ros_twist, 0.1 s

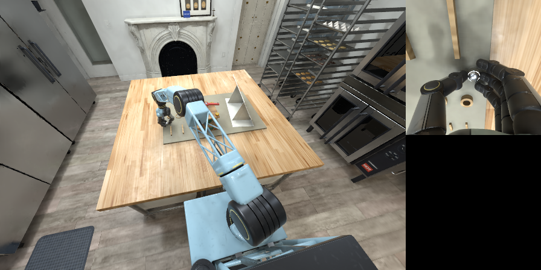R 909 311 938, 0 0 -100, 11 99 0, 23, tips 0 -23 175, 30 14 176, 0 23 177, -30 14 176. Base. Camera 14 186 1791, 62 -14 -77, -22 -98 0

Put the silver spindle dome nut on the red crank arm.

twist: {linear: {x: -0.002, y: -0.010, z: 0.070}, angular: {x: -0.02, y: -0.02, z: 0.08}}
gripper: {position: 0.008}
thumb: {thumb_x: 0.000, thumb_y: 0.000, thumb_z: 0.000}
index: {index_x: 0.000, index_y: 0.000, index_z: 0.000}
middle: {middle_x: 0.000, middle_y: 0.000, middle_z: 0.000}
ring: {ring_x: 0.000, ring_y: 0.000, ring_z: 0.000}
cmd_vel: {linear: {x: 0.000, y: 0.000}, angular: {z: 0.00}}
